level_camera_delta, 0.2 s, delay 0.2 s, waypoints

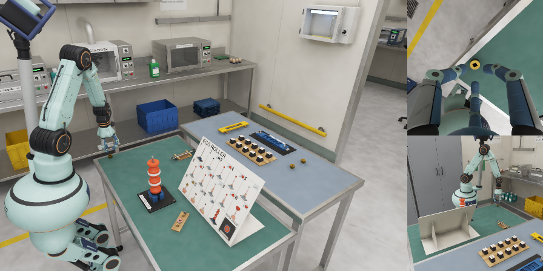R -550 836 1359, 0 100 1, 77 1 -64, 36, tips 0 -26 147, 22 13 147, -23 13 147. Base. Camera 902, 1 48 88, 100 -1 0

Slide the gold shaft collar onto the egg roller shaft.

R500500500500500500501t500500500i500499499m500500500 B499500500
